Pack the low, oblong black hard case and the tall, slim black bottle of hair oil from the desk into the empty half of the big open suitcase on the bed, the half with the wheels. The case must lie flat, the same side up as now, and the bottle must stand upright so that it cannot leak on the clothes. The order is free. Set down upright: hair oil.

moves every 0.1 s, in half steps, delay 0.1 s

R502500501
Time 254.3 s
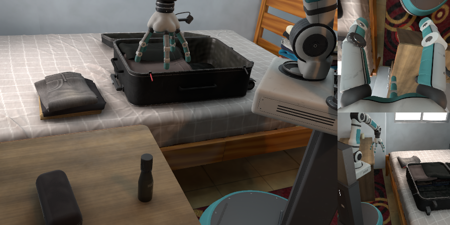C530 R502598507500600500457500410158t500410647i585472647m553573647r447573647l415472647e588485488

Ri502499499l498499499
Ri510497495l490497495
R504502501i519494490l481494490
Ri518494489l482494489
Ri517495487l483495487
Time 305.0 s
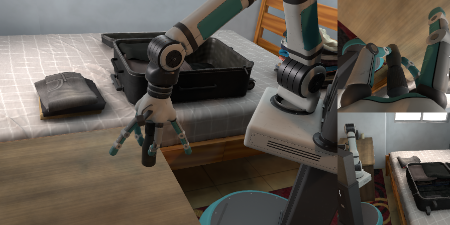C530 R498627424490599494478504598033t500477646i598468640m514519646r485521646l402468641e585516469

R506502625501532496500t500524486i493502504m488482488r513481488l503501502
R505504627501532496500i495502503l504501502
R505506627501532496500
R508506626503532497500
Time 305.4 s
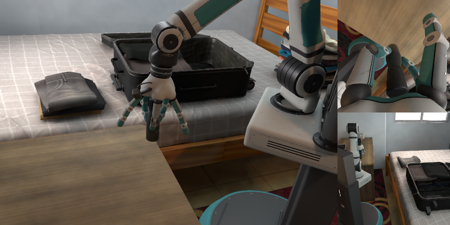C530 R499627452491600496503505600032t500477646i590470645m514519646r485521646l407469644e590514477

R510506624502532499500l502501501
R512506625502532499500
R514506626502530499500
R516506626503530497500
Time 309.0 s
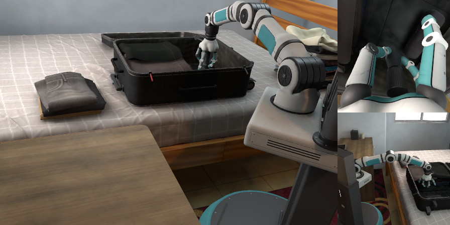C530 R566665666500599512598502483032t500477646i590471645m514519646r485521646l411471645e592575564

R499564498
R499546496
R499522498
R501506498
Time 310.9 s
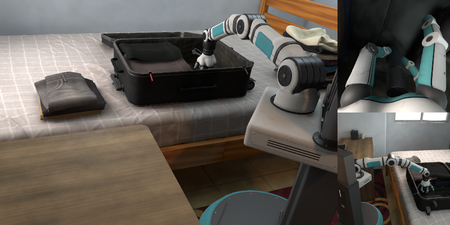C530 R565683665500599513599502483032t500477646i590471645m514519646r485521646l411471645e591584566

R501510498
R501510498
R501512498
R501512498
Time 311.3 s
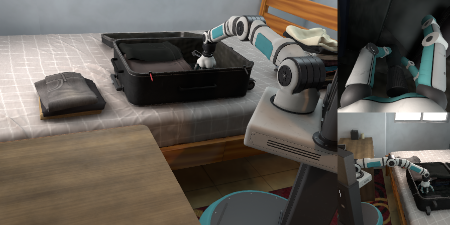C530 R565685665500599512599502483032t500477646i590471645m514519646r485521646l411471645e591585566

R501512498m489482489r511480488
R501500498
hold
hold
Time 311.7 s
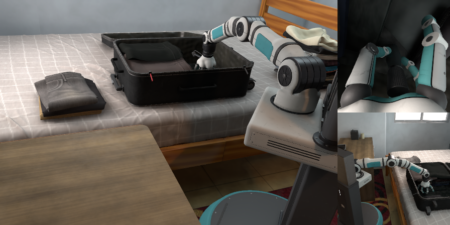C530 R565685666500599513599502483032t500477646i590471645m514519646r485520646l411471645e591586567

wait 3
Rt500515492m493489494r507488494
Rt500503499m499498499r501498499
Rt500499500m501500500r500501500
Rm501500500
Rt500500499m500500499r499500500
Rt500500499m500501500r499500500
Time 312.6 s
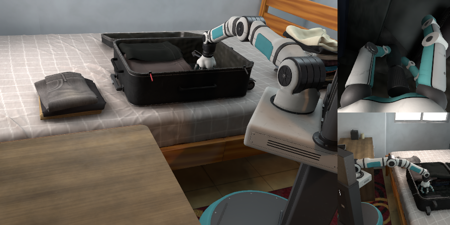C530 R566685666500599513599502483036t500474646i590471645m516521646r485522646l411471645e591586567

Rt500496500i502500499m502504500r497503500l498500499
Rt500491500i511496494m505508500r494507500l489497494
Rt500488500i514495491m507509500r493509500l484495491
Rt500492500i513496492m505507500r496506500l486496492
Ri512496491l487496491
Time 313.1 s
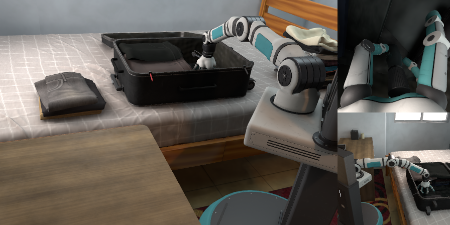C530 R565685665500599512599502483056t500464646i600467639m521528646r479529646l399467638e591586567

Ri509497492l491497493
R501492498l494498495
R501478498i504499496l497499497
R501458498i502499498
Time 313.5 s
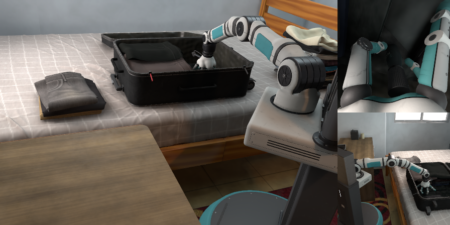C530 R565684665500599513599502483060t500462646i608465633m522531646r478531646l388464630e591584566

R501436498
R501418498l498499498
R501408498l497499497
R501406496
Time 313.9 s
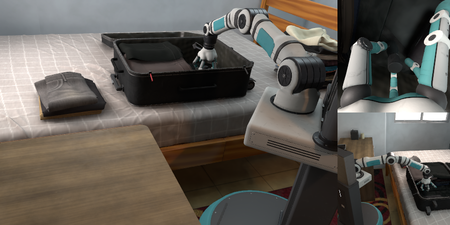C530 R565669665500599513599502483060t500462646i608465634m522531646r478531646l389464631e592574564

R502404492l499500499
R503404484l499500498
R506406475
R509412465l497499497
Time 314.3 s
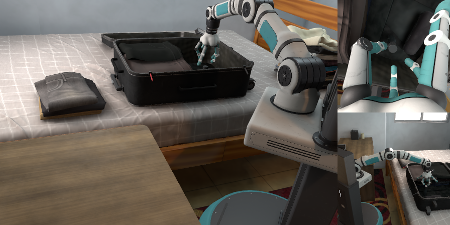C530 R566648663500599513599502483060t500462646i608465634m522531646r478531646l390464631e593560559

R513420458l498499498
R513434458i504499496
R508452467l497499497
R504470478
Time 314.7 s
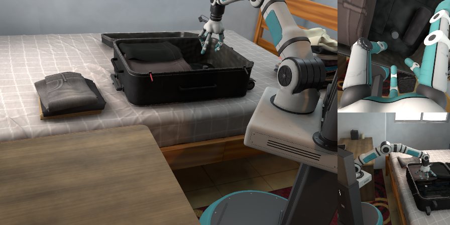C530 R568631655500599513599503483060t500462646i608465634m522531646r478531646l390464632e595546551

hold
Rl497499497
R501500498
hold
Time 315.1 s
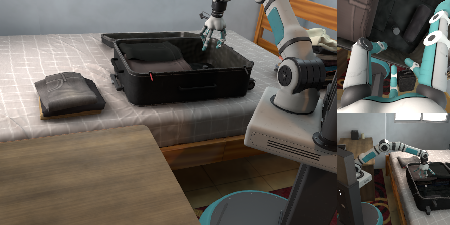C530 R568629653500599513599502483060t500462646i608465634m522531646r478531646l389464631e596545550

hold
hold
hold
hold
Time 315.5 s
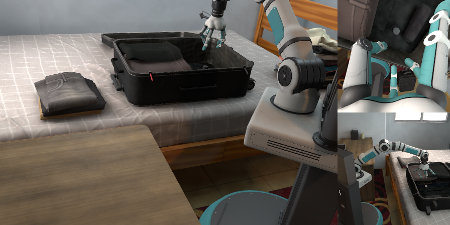C530 R568629653500599513599502483060t500462646i608465634m522531646r478531646l388464630e596545550

hold
hold
hold
hold
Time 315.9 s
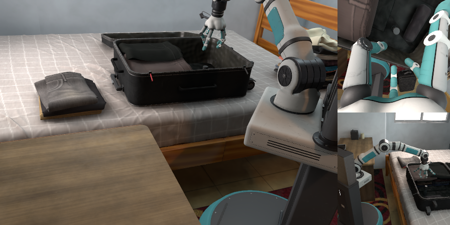C530 R568629653500599513599502483060t500462646i608465634m522531646r478531646l388464630e596545550

done
